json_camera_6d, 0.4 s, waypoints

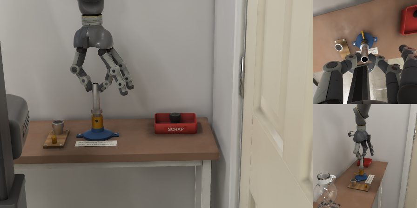R -179 -57 1519, 2 95 30, 97 6 -23, 14, tips 0 -20 175, 30 96 175, 0 17 177, -30 95 176. Camera 570, -1 -95 -31
{"arm": {"position": [-0.179, -0.057, 1.519], "rotation": [0.238, -0.297, 0.925, 0.971, 0.057, -0.231], "gripper": 0.014, "thumb": [0.000, -0.020, 0.175], "index": [0.030, 0.096, 0.175], "middle": [0.000, 0.017, 0.177], "ring": [-0.030, 0.095, 0.176]}}

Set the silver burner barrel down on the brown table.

{"arm": {"position": [-0.178, -0.058, 1.520], "rotation": [-0.655, -0.222, 0.723, 0.756, -0.206, 0.622], "gripper": 0.001, "thumb": [0.000, -0.002, 0.167], "index": [0.030, 0.095, 0.176], "middle": [0.000, -0.013, 0.162], "ring": [-0.030, 0.094, 0.177]}}
